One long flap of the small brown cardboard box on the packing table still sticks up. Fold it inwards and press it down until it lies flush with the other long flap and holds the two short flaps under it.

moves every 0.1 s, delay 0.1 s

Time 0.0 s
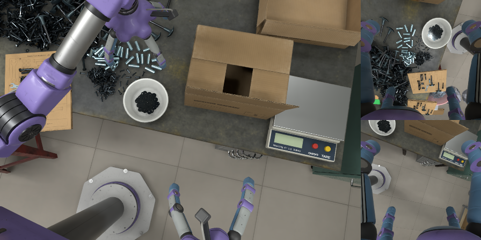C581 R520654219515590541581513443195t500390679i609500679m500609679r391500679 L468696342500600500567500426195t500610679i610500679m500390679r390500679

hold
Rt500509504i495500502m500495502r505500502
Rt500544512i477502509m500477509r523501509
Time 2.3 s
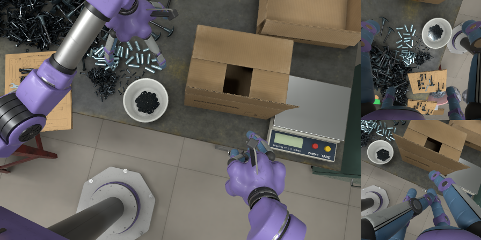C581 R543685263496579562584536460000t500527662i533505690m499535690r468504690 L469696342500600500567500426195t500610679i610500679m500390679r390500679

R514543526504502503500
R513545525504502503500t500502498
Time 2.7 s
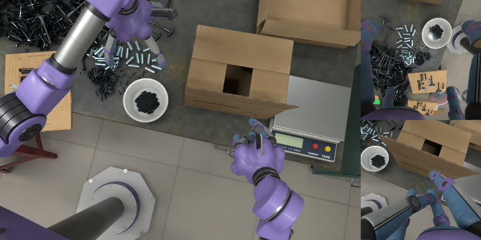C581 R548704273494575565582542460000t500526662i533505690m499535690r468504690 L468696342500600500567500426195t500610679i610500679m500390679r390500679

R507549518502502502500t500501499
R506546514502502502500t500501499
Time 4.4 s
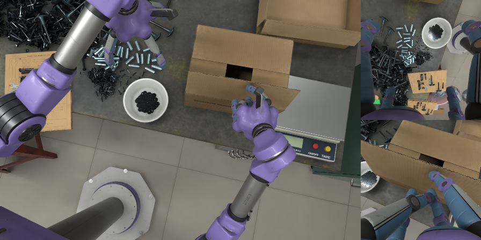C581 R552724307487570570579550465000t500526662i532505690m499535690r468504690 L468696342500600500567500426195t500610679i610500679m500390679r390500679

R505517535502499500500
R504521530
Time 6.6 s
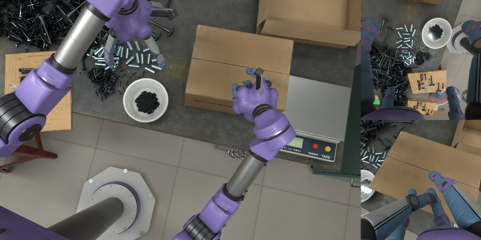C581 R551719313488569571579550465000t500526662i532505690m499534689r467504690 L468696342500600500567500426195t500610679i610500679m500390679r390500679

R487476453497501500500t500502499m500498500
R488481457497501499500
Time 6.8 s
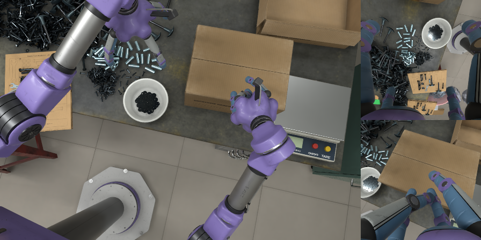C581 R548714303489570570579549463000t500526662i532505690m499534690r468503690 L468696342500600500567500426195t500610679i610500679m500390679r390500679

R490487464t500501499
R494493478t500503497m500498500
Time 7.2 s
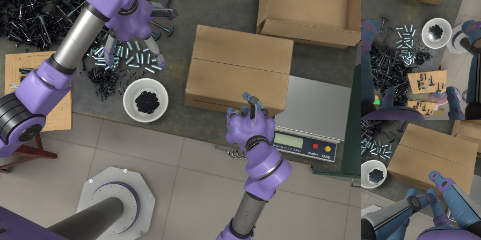C581 R545710293491571569579548461000t500527661i532505690m499536690r468503690 L468696342500600500567500426195t500610679i610500679m500390679r390500679

Rt500503497m500496499
R500500500t500502498m500496499
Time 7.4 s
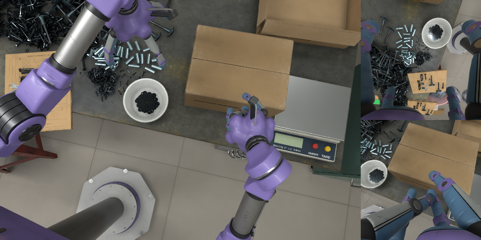C581 R545710293491572569579548461000t500527661i532505690m499536691r468503690 L468696342500600500567500426195t500610679i610500679m500390679r390500679

Rt500503497m500497499
Rt500502498m500497499
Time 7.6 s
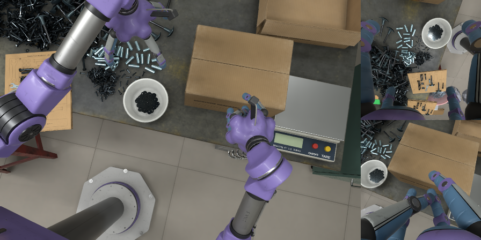C581 R545710293491572569578548461000t500527661i532505690m499536690r468503690 L468696342500600500567500426195t500610679i610500679m500390679r390500679

hold
Rt500501499
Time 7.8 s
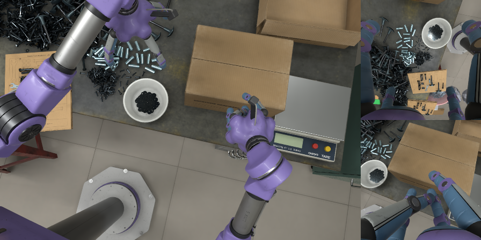C581 R545710293491572569578548461000t500527661i532505690m499535690r468503690 L468696342500600500567500426195t500610679i610500679m500390679r390500679

Rm500498500
Rt500501499
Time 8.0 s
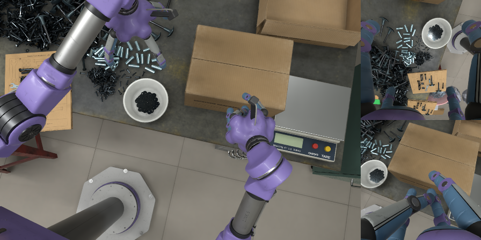C581 R545710293491572569578548461000t500527661i532505690m499535690r468503690 L468696342500600500567500426195t500610679i610500679m500390679r390500679

Rt500501499
Rm500496499
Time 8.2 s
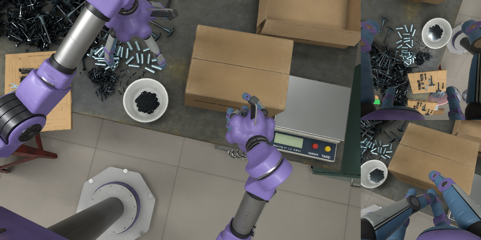C581 R545710293491572569578548461000t500526662i532505690m499536690r468503690 L468696342500600500567500426195t500610679i610500679m500390679r390500679

hold
hold
Rt500504496
Rt500504497
Rt500504497m500498499
Rt500502498
Rt500500499m500498500
Rt500501499m500501500
Rt500501499m500498500
Rt500501499
Rt500502498m500498500
Rt500501499m500496499
hold
hold
hold
Rm500498500
hold
hold
Rm500496499
hold
hold
hold
hold
hold
Rt500501499m500498499
hold
hold
Rt500504497m500501500
Rm500501501
Rt500502498
Rt500500499m500498500
Rt500501499m500495499
Rm500494499
Rt500501499
Rt500503498
hold
hold
Rm500496499
Rt500501498
hold
hold
Rt500504496m500497499
Rt500505495
hold
Rm500499500
hold
hold
Rt500503497
hold
Rm500497499
hold
Rm500498499
hold
Rt500500499m500497499
hold
Rm500497500
Rt500501500m500497500
hold
Rm500498500
Rt500501500
hold
hold
Rt500501498m500496499
Rt500500499
Rt500501499
Rt500498502m500498499
hold
Rt500500499
Rt500501499
Rm500498500
Rt500502499
Rt500501499
Rt500501499
Rt500502498m500498500
Rt500501499
Rm500497500
Rt500501499m500495499
Rt500501499
hold
Rt500501499
hold
Rt500504497
hold
Rt500502498m500497499
Rt500500499
Rt500501499m500497499
Rt500500499m500499500
Rm500499500
hold
Rt500505496
Rt500506495
Rt500505496
Rt500501499
hold
hold
Rt500501499
hold
hold
Rt500501499
hold
hold
Rt500501499
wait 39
done
